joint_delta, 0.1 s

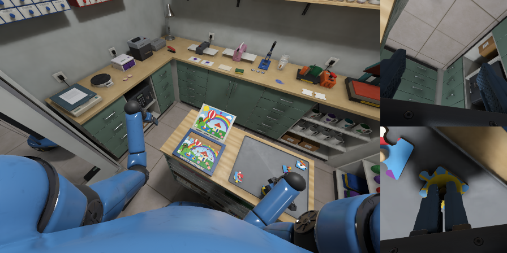R joints 46 -11 116 0 -105 -69, 275 -418 30, 0 0 -100, -38 92 0, 10. L joints 14 20 102 5 -102 -14, 590 324 168, 35 -1 -94, 3 100 0, 94. Torso joints 765. Base. Camera 103 7 822, 59 6 -81, 9 -100 0

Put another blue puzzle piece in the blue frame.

R496503520500478506490 B500500500
